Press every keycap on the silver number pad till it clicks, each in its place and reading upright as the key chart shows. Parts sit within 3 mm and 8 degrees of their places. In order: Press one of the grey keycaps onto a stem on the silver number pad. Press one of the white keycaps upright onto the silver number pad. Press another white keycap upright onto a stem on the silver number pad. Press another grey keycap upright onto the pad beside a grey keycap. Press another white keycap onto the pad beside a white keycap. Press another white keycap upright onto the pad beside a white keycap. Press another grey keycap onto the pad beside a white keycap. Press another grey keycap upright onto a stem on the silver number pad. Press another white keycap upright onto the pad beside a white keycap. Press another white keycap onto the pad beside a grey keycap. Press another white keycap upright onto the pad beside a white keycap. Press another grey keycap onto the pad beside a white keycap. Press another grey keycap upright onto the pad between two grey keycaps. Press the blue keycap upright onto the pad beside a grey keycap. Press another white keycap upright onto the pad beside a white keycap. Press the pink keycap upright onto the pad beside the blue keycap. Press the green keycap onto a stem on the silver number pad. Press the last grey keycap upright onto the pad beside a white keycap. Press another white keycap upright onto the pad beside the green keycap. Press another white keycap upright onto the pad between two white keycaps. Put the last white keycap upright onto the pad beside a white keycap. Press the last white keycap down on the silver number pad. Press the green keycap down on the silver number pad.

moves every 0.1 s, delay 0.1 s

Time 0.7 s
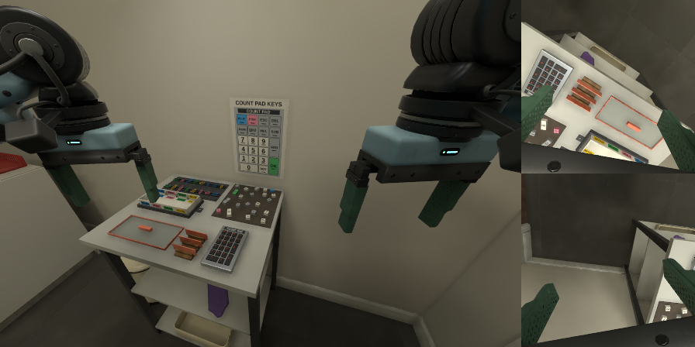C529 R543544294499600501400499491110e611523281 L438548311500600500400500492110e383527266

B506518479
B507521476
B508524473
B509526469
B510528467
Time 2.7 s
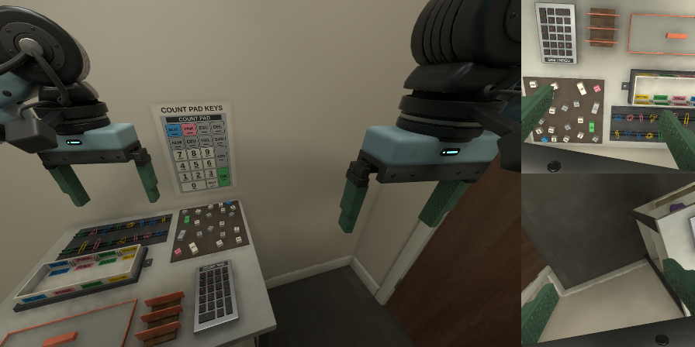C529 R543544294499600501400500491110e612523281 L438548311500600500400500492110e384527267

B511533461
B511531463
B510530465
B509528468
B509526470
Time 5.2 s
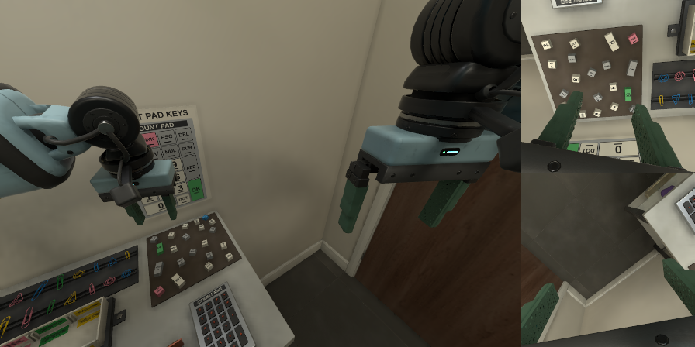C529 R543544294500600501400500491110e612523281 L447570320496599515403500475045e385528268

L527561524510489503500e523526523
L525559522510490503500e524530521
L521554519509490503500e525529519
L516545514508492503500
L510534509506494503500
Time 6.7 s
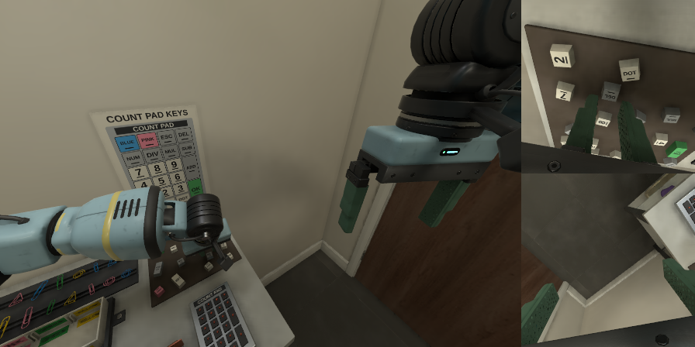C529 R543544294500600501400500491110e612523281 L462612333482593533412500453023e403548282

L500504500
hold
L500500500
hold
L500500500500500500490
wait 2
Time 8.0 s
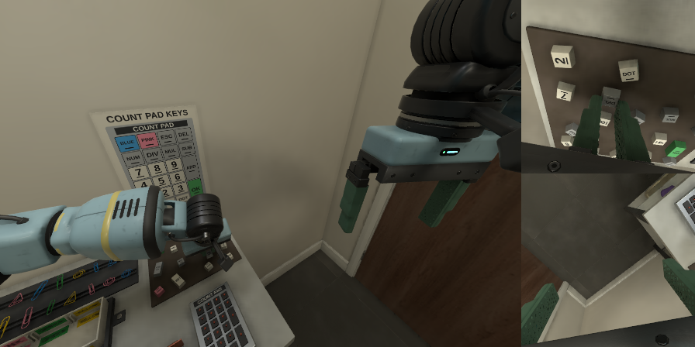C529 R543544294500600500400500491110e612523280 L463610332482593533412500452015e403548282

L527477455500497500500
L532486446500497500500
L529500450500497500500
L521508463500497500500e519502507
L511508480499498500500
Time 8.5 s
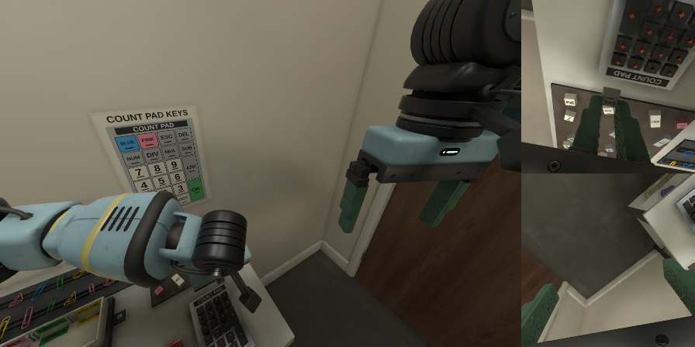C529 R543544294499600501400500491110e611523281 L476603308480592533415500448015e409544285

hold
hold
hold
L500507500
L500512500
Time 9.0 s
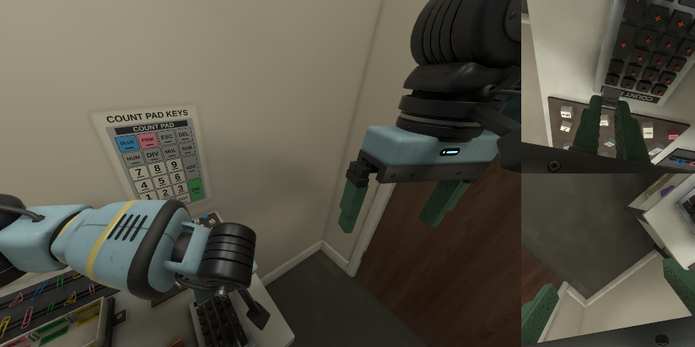C529 R543544294500600501400500491110e612523281 L478605305480593532415500447015e412545286

L500511500
L501507500
L501505500
L500504500
hold
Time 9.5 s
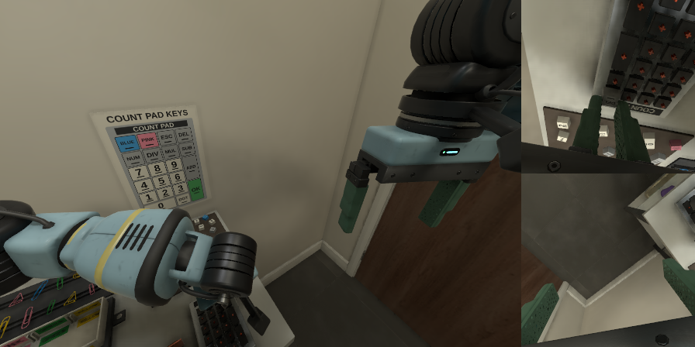C529 R543544294500600501400500491110e612523281 L478609305480593532415500447015e413547286

L500502500
hold
hold
L500500500
hold
hold
hold
L500500500500500500507
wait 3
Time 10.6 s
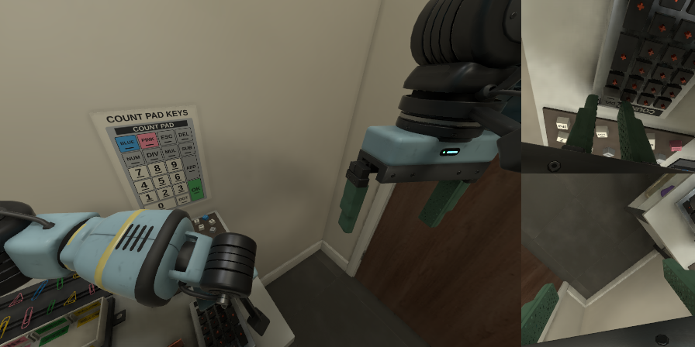C529 R543544294500600501400500491110e612523281 L478610305480593532415500447022e412548286

L500498500
L500495500
L499492502500501500500
L494491508500503500500
L487492516500506499500
L478494527500508500500
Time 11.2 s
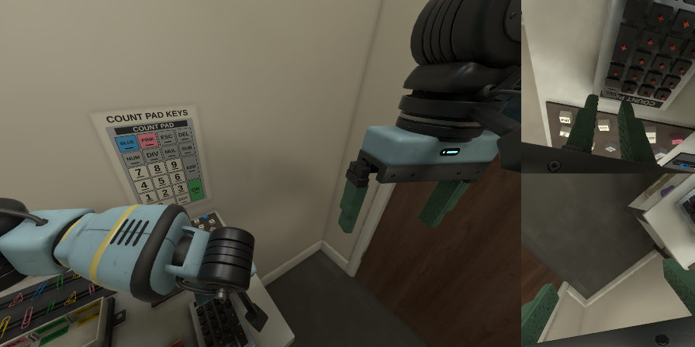C529 R543544294499600501400500491110e612523281 L477607307480593532414500449022e411546286

L471495537500509500500
L465496545500510500500
L461498550500510500500
L458500553500511500500
L457501553500511500500
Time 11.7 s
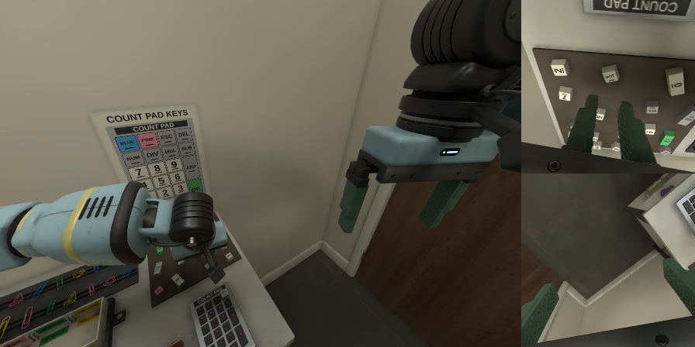C529 R543544294499600501400500491110e612523281 L461604328487593535407500464022e397544279

L458502552500511500500
L461505549500511500500
L466507543500510500500
L473509535501509500500
L482511524501508500500
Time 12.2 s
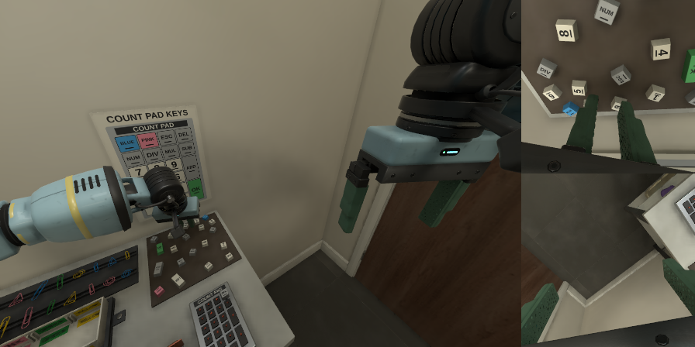C529 R543544294500600501400500491110e612523280 L440606355494593536401500483022e392547277

L490510514500505500500
L497505506500503500500
L500502502
hold
hold
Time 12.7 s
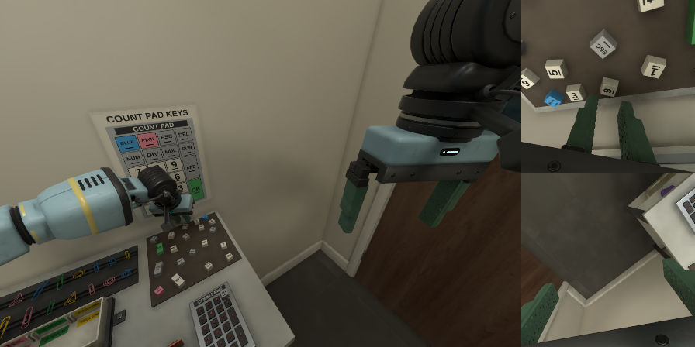C529 R543544294500600501400500491110e612523281 L434610363497593537400500492022e394550277

L502505501
L502509501501500501500
L502510501
L501507501
L500504500
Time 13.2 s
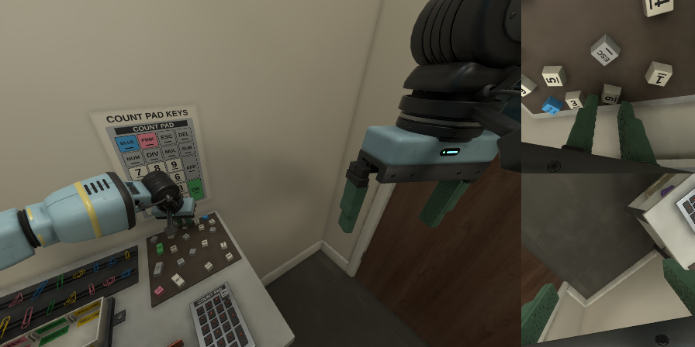C529 R543544294500600501400500491110e612523281 L435613363497593538400500492022e394552278

hold
hold
L500500500500500500490
hold
hold
hold
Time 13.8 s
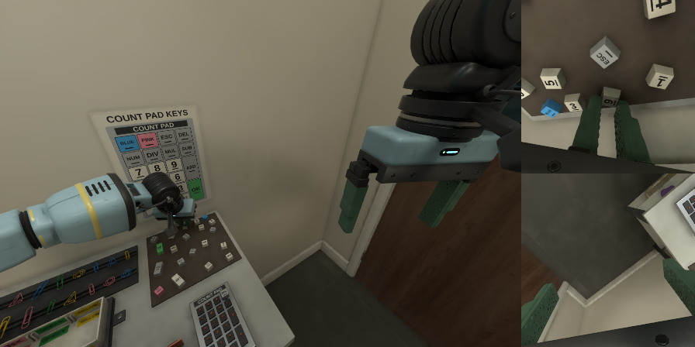C529 R543544294500600501400500491110e612523281 L435614363497593538400500492015e394552278

hold
L500495500
L500490499500499499500
L503487494500491499500
L507487488500482500500e503487502
L514487478500475500500
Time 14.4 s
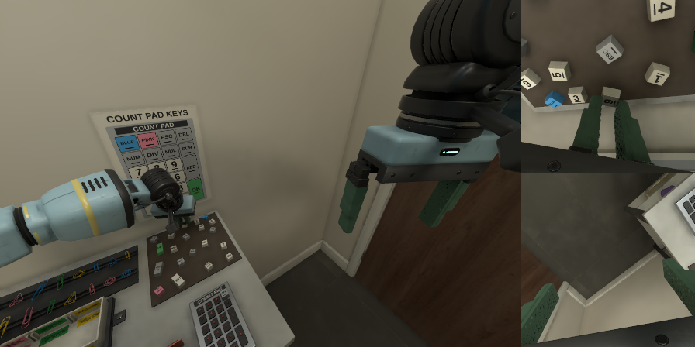C529 R543544294500600501400500491110e612523281 L436610361494593537401501483015e394551278

L520489468500469500500
L526491458500465500500
L530492452500462500500
L533493447499460500500
L535495444499459500500
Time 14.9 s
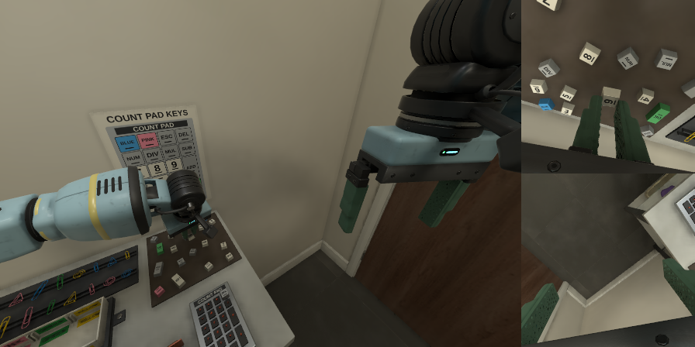C529 R543544294500600500400500491110e612523281 L448604340474593527430501428015e399545280

L536497443500459500500
L537498442500459500500e527502511
L537499444499459500500e529491510
L535500447499460499500e530478508
L532502452499463499500e525477505
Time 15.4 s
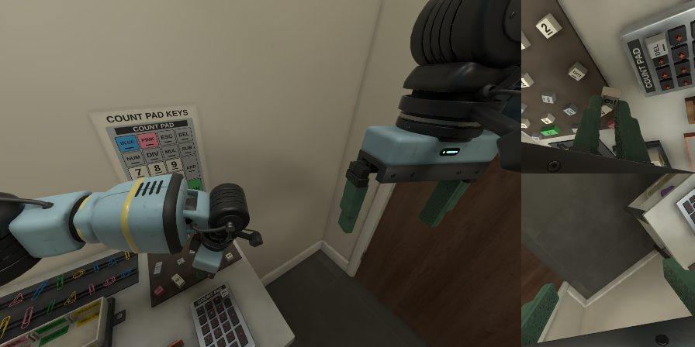C529 R543544294500600500400500491110e612523281 L467603310463593501499501400015e412544286

L527504458499466500500e520490504
L521506468499470500500e512502503
L514507479499475499500e506506502
L508505490499485499500
hold
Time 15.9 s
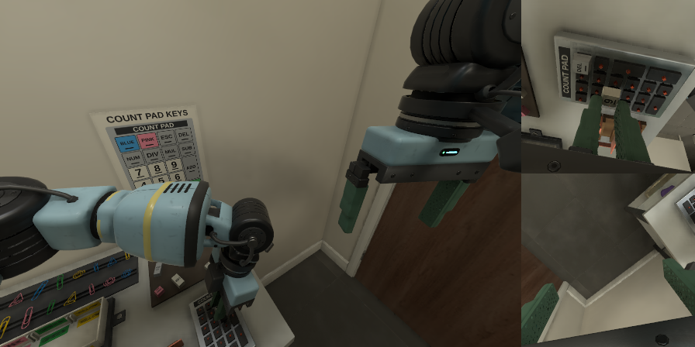C529 R543544294500600500400500491110e612523281 L478605292468593481552500414015e421539288

L501500499500499499500
hold
hold
L500504501
L500508501500500501500
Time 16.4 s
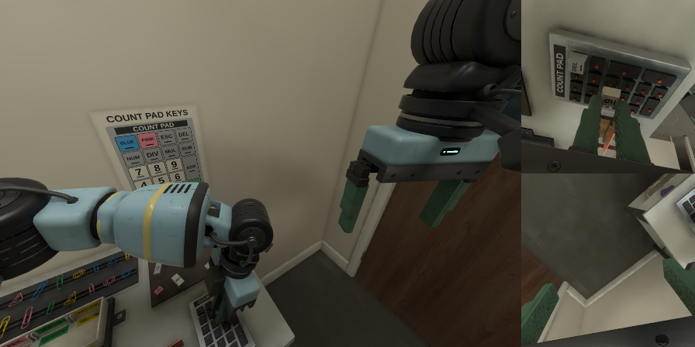C529 R543544293500600501400500491110e612523281 L479605292469593480554500416015e421540288

L500509501
L500507501
L500505500
L500504500
hold
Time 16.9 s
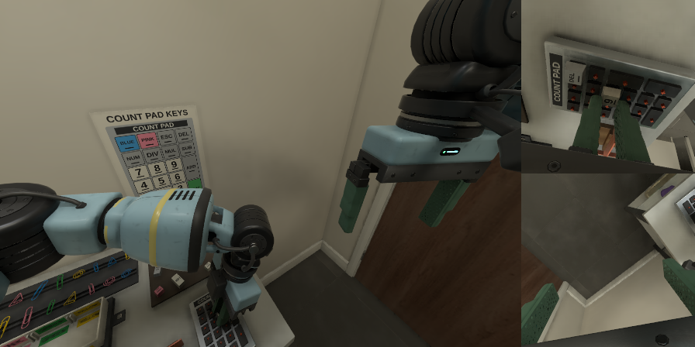C529 R543544293500600501400500491110e612523281 L479609292468593480554500416015e422542288

hold
L500501500
hold
L500501500500500500508
hold
hold
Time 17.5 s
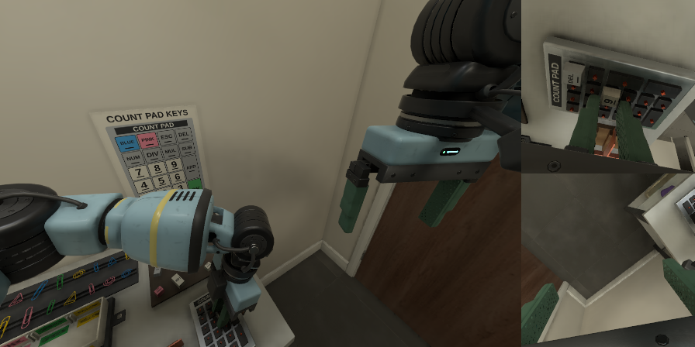C529 R543544293500600501400500491110e612523281 L479610292468593480554500416023e422542288

hold
L500499500
L500495500
L499491501500501500500
L494490507500510500500
L487491515500521500500
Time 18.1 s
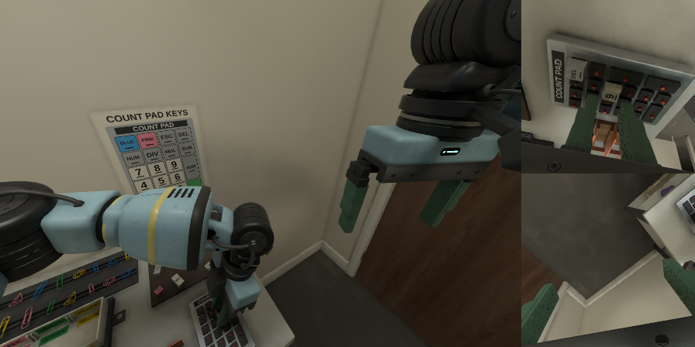C529 R543544293499600501400500491110e612523281 L478607292468593481551500414023e421541288

L476493526500531500500
L467495536500537500500
L460496545500540500500e471490490
L456497550499543500500e467490488
L454498551499544500500
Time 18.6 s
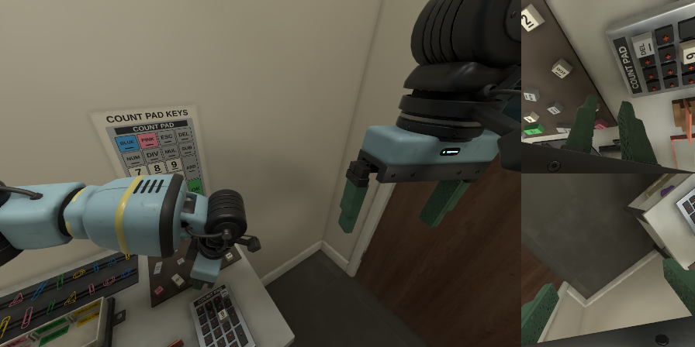C529 R543544294499600501400500491110e612523281 L462604311463593504490500401023e412537285

L454500551500543500500
L457502549501542500500e465496481
L459503546500541500500e470497482
L462503544500539500500e474503484
L465506541500538500500e477509486
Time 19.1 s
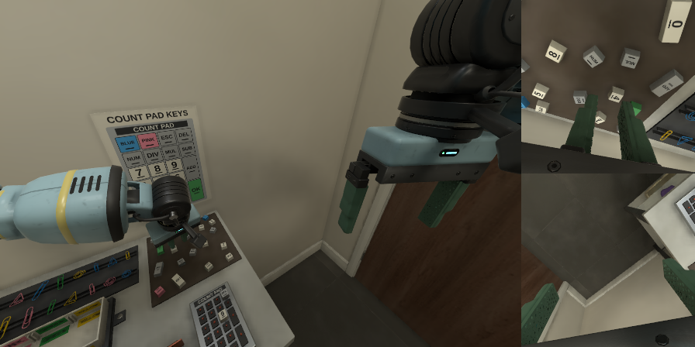C529 R543544294499600501400500491110e612523281 L439605338477593528422500437023e394535276

L470509536500537500500e482510488
L478510527501532500500
L486510517501525500500
L494507508500514500500
hold
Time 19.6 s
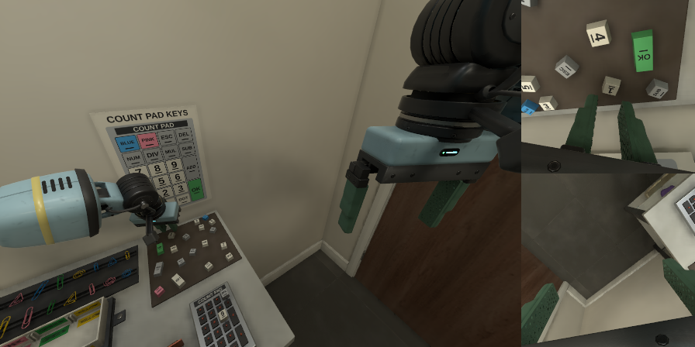C529 R543544294500600501400500491110e612523281 L426609353496593537401500489023e385540271

hold
hold
hold
L501501500
L501506500500501499500
L501510500
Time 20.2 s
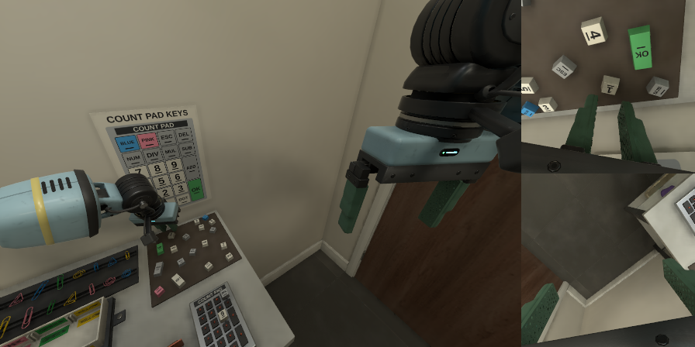C529 R543544294500600501400500491110e612523281 L426610353496593537400500491023e385541271

L501510500500501500500
L501508500
hold
hold
hold
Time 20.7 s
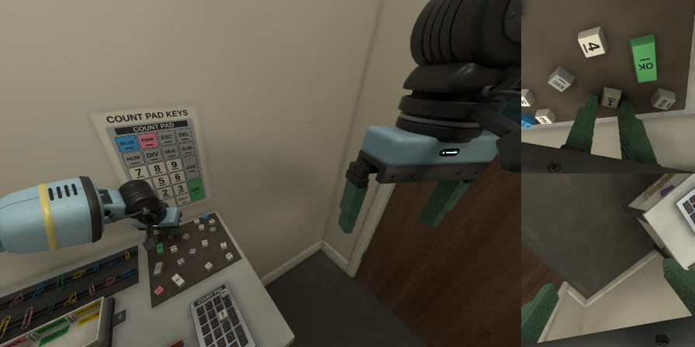C529 R543544294500600501400500491110e612523281 L427614353497593537400500492023e385543271

L500500500500500500489
hold
hold
hold
L500498500
L500492500
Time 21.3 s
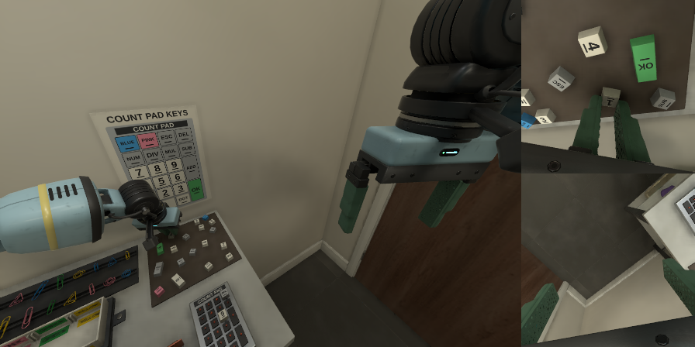C529 R543544294500600501400500491110e612523281 L427614353497593537400500492015e385543271

L502488497501498500500
L506487492501496500500
L512488482500495500500
L520488472500494500500
L527490462500492500500
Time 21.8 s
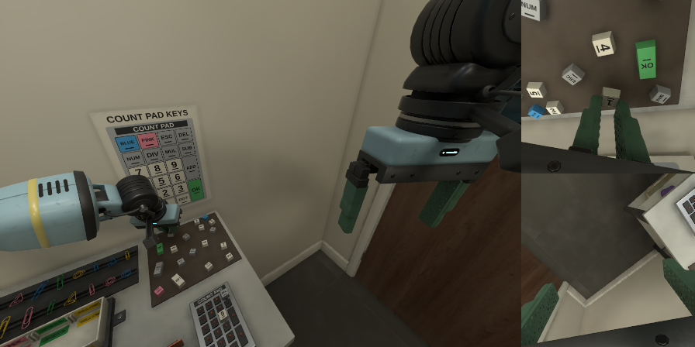C529 R543544294500600500400500491110e612523281 L429608349495593538401500488015e384540270

L533491454500491500500e502487499
L538493448499491500500
L541494443499491500500
L543495441500490499500
L544498440500490499500e527493518
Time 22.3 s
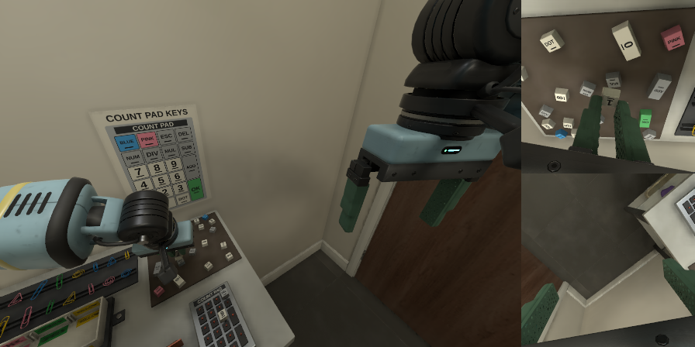C529 R543543293499600500400500491110e611523280 L447603323489592536404500472015e385534270

L542499442499490500500e535493522
L540500445499490500500e539494523
L536503451499491500500e542497522
L531504457499492500500
L524505467499493500500
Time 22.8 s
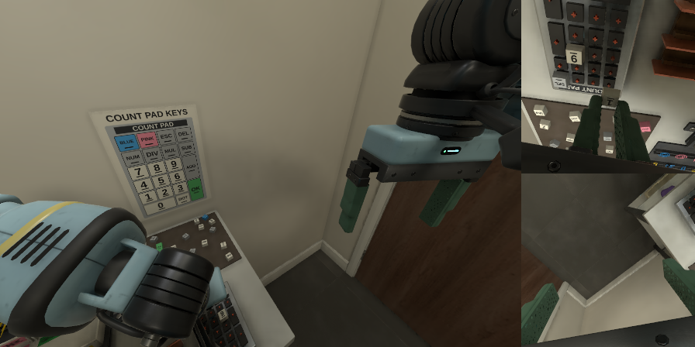C529 R543543293500600500400500491110e611523280 L469602292483592534411501455015e404531281

L516507477500494500500
L509506487500496500500
L503503495
hold
L500500500499500499500
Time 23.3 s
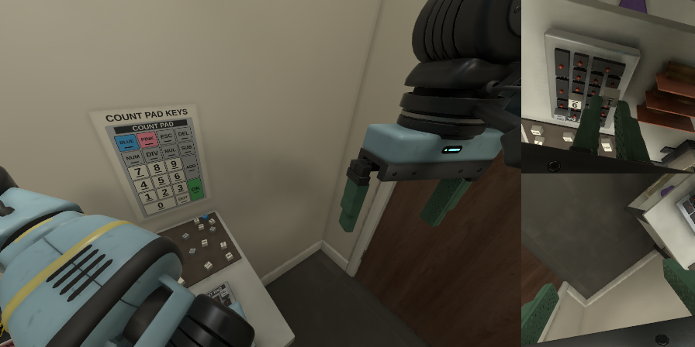C529 R543543293500600501400500491110e611522280 L476605281480592532415500447015e416532286

hold
L500500500500500500500
L500503500
L500507500500501500500
L500508499
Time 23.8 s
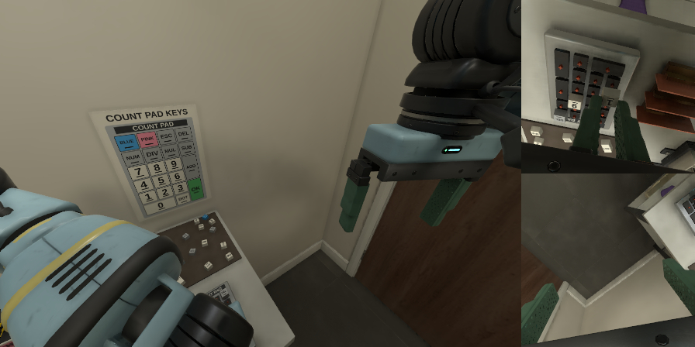C529 R543543293500600501400500491110e611522280 L476605281480593532415500447015e416533286

L500507500500501500500
L500506500
L500505500
L500503500
hold
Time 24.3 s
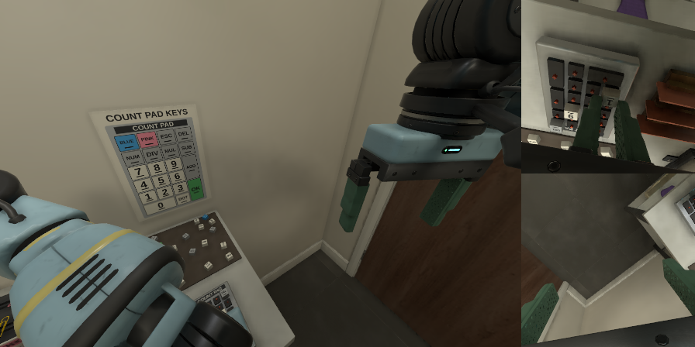C529 R543543293500600501400500491110e611522280 L476609281481593532415500448015e416535286

hold
L500502500500500500508
hold
hold
hold
L501497500
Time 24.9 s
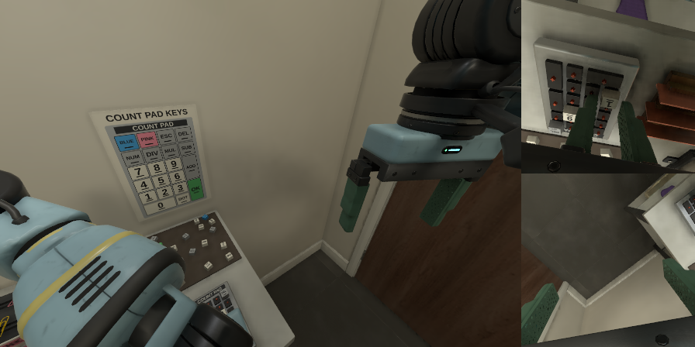C529 R543543293500600500400500491110e611522280 L476610281480593532415500448023e416536286

L501492500
L498490504500498500500
L493491511500496500500
L486492523500494500500
L479493535500492500500
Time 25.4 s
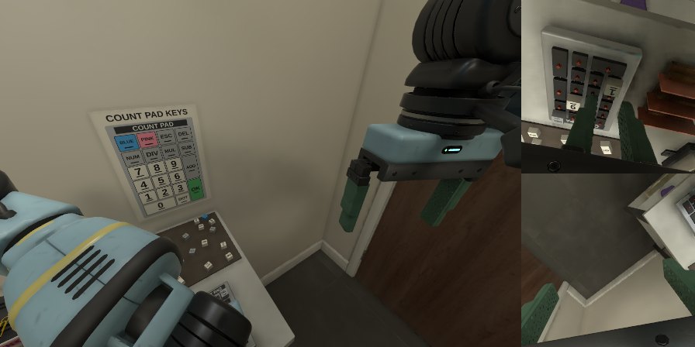C529 R543543293499600501400500491110e611522281 L475606283480593532416500445023e414534285

L473495546500490500500e474497489
L468497555500489500500e476499489
L465498561500489500500e478501490
L462500564500489500500e485503493
L462501565500489500500
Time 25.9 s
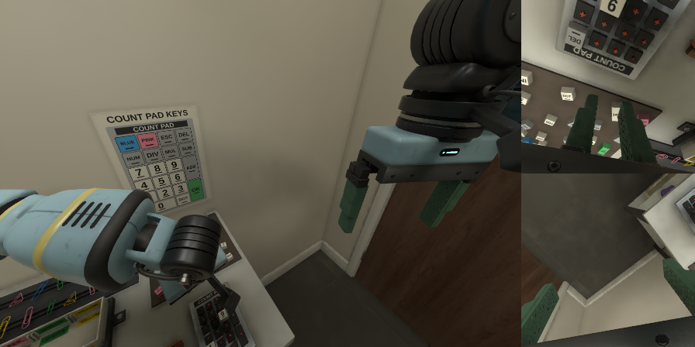C529 R543544294500600501400500491110e612523281 L460604310474593527428500431023e401534280

L464503563501489500500
L467505558501489500500
L471507551501490501500
L477509540501491501500
L485511527501493500500
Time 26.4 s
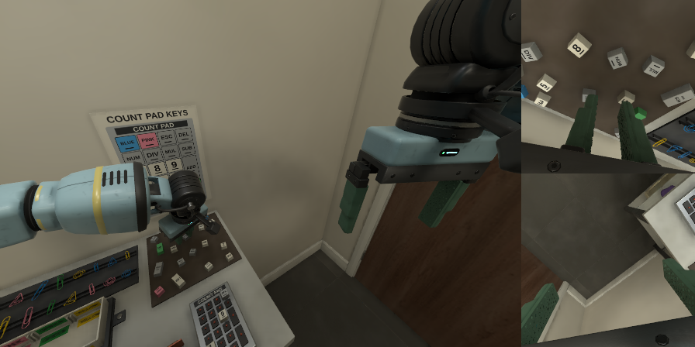C529 R543544294500600501400500491110e612523281 L442606342469593521444500417023e401538281

L493509515501496500500
L498504506
hold
L501501500500500500500
hold
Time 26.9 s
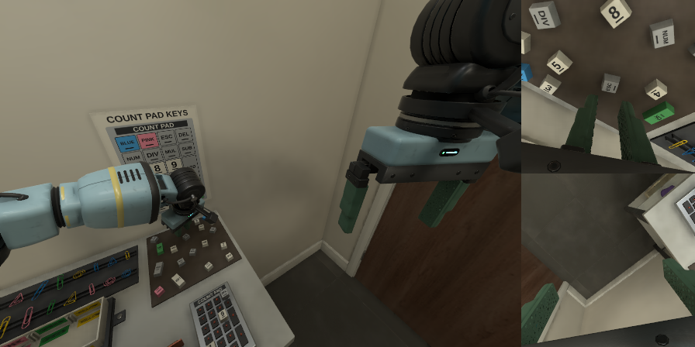C529 R543544294500600501400500491110e612523281 L437609350468593519450500413023e405542283

hold
L501505500
L502509500
L502510500
L501508500
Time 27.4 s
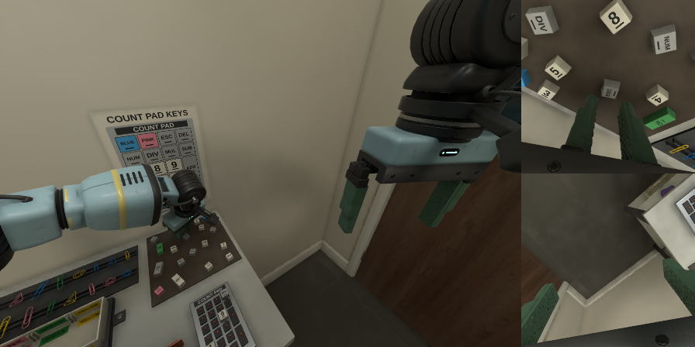C529 R543544294500600501400500491110e612523281 L438612350468593519450500413023e405543283

L500505500
hold
hold
L500500500500500500489
hold
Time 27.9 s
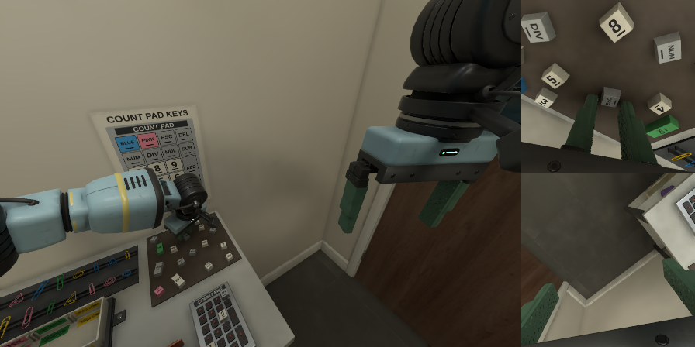C529 R543544294500600501400500491110e612523281 L438614350468593519450500413023e406544284

hold
hold
L500499500
L500494500
L501489499500499500500
L505486492500493500500
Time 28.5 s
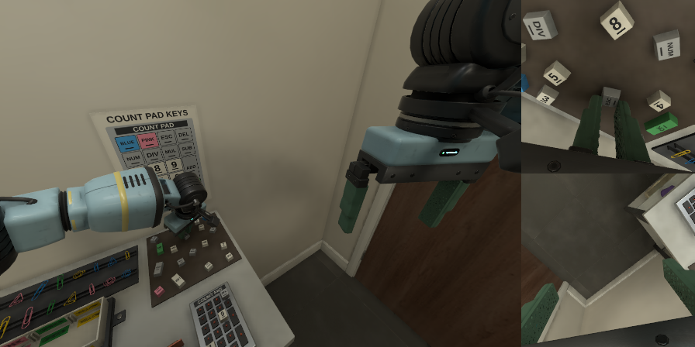C529 R543544294500600501400500491110e612523281 L438612350468593519450500413015e406544283

L510485484500486500500
L519485473500481500500
L528487462500477500500e510489503
L534490453500473500500e513489504
L538492448500471500500e513494504
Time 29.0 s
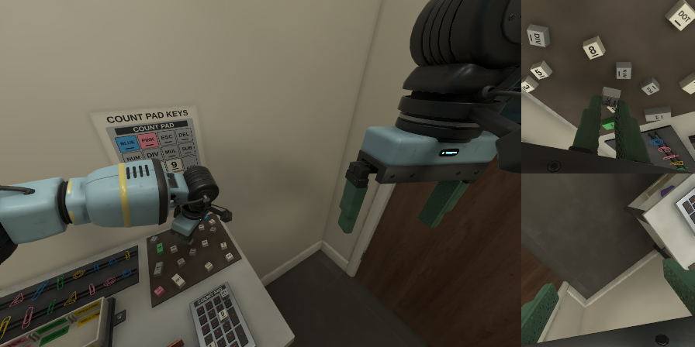C529 R543544294500600501400500491110e612523281 L448605336463593508481501402015e408539284

L540495445499470500500
L539498445499470500500
L536501450499471500500
L532503456500474500500
L525506467500478500500
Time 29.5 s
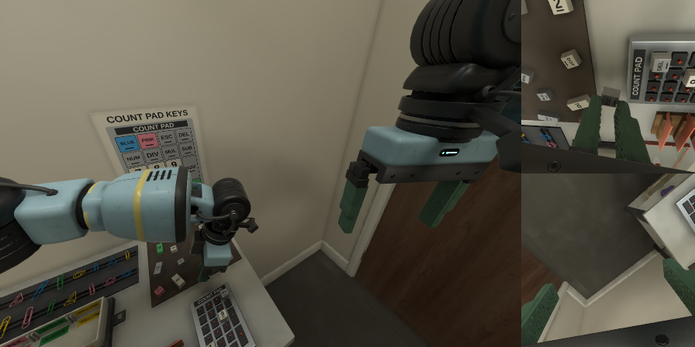C529 R543544294500600501400500491110e612523281 L467603308465593488534500406015e415538286

L516508478499482500500
L508506489499490500500
hold
hold
hold
L501505501500499499500
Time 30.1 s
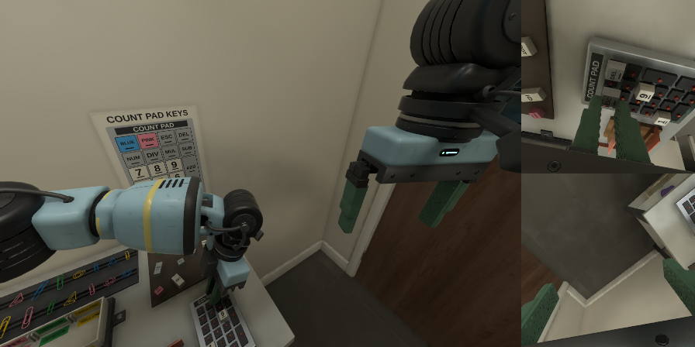C529 R543544294500600501400500491110e612523281 L473606300468592480553500415015e418541288

L501509502e500501500
L501509502
L501506501
L500505500
L500504500
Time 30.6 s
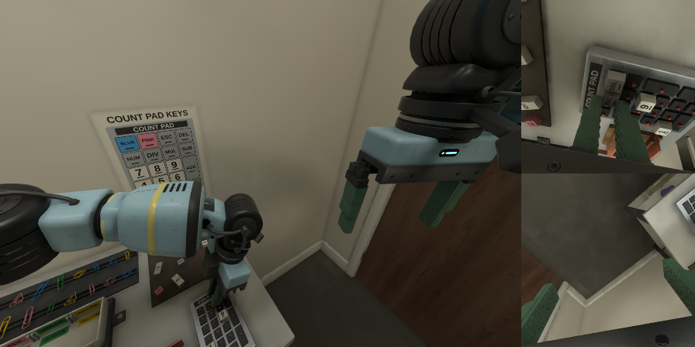C529 R543544294500600501400500491110e612523281 L474609300469593480554500416015e419542288

L500503500
hold
hold
L500500500
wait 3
L500500500500500500508
